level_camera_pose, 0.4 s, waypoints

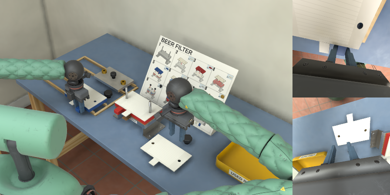R 99 991 999, 0 100 0, -73 0 68, 36. L -319 1114 1302, 0 100 0, 73 0 -68, 25. Camera 1145, -1 63 78, 100 1 0
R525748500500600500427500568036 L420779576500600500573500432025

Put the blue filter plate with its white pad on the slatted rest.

L420779576499600500573500432040
